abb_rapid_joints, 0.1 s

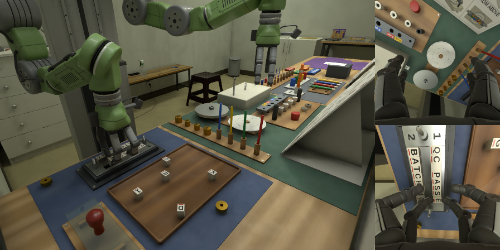R joints -17 -14 15 109 119 149 130, 351 -113 849, -5 -1 -100, 99 11 -5, 46, tips 18 -31 131, 18 31 130, -18 15 149, -18 -16 149. L joints 23 -15 80 48 118 150 -140, 466 364 996, 0 0 -100, 57 -82 0, 126, tips 18 74 147, 18 -74 147, -18 -74 147, -18 74 147. Torso joints 774. Base. Camera 842 -270 1172, -69 57 -45, 65 76 -3
T_ROB_R: MoveAbsJ [-17.2,-14.3,15.1,109.3,119.2,149.0,129.9], vmax, fine, tool0;
T_ROB_R: g_MoveTo 45.6;
T_ROB_R: Set_thumb [18.4,-31.1,131.0];
T_ROB_R: Set_index [18.4,30.6,130.2];
T_ROB_R: Set_middle [-18.4,15.0,148.7];
T_ROB_R: Set_ring [-18.4,-16.0,148.8];
T_ROB_L: MoveAbsJ [23.3,-15.1,80.2,48.4,118.5,149.6,-139.8], vmax, fine, tool0;
T_ROB_L: g_MoveTo 126.1;
T_ROB_L: Set_thumb [18.4,74.0,146.6];
T_ROB_L: Set_index [18.4,-74.1,146.5];
T_ROB_L: Set_middle [-18.4,-74.1,146.5];
T_ROB_L: Set_ring [-18.4,74.1,146.5];
Set_torso [774.1];
Set_base [0.0,0.0,0.0];

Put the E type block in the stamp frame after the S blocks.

T_ROB_R: MoveAbsJ [-17.6,-15.1,12.4,112.4,123.5,143.0,135.1], vmax, fine, tool0;
T_ROB_R: g_MoveTo 45.8;
T_ROB_R: Set_thumb [18.4,-30.9,130.4];
T_ROB_R: Set_index [18.4,30.9,130.0];
T_ROB_R: Set_middle [-18.4,7.7,146.5];
T_ROB_R: Set_ring [-18.4,-8.4,146.6];
T_ROB_L: MoveAbsJ [23.3,-15.1,80.1,48.4,118.5,149.6,-139.8], vmax, fine, tool0;
Set_base [0.1,0.0,0.0];
